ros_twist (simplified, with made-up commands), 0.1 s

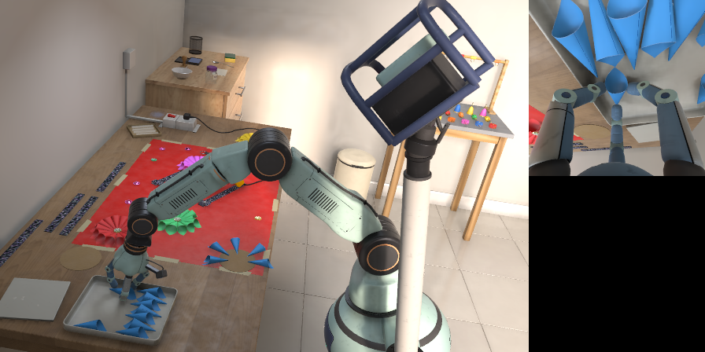R 601 67 775, 21 -5 -98, 68 72 11, 35, tips 0 -26 147, 21 12 146, -23 13 147. Base. Camera 218 1137 1722, 4 -89 -45, -99 -11 13

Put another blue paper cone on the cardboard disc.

twist: {linear: {x: 0.000, y: 0.000, z: 0.000}, angular: {x: 0.00, y: 0.00, z: 0.00}}
gripper: {position: 0.031}
thumb: {thumb_x: 0.000, thumb_y: 0.011, thumb_z: 0.003}
index: {index_x: -0.018, index_y: -0.009, index_z: 0.000}
middle: {middle_x: 0.000, middle_y: 0.000, middle_z: 0.000}
cmd_vel: {linear: {x: 0.000, y: 0.000}, angular: {z: 0.00}}
